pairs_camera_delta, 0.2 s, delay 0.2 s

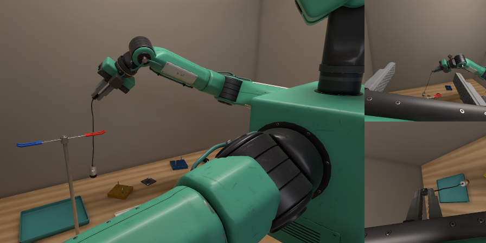R -277 -88 818, -75 59 31, 64 51 58, 11. L -325 -212 284, -13 -21 97, 99 -1 13, 110. Base. Camera 567, 0 -96 -28

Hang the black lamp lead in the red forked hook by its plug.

R: position x=+37 y=+13 z=-52 rotation rx=+10.9 ry=-11.4 rz=-8.9 grip=-11 | L: position x=+0 y=+0 z=+0 rotation rx=+0.0 ry=+0.0 rz=+0.1 | base forward=+0 left=+0 turn_left=+0.0
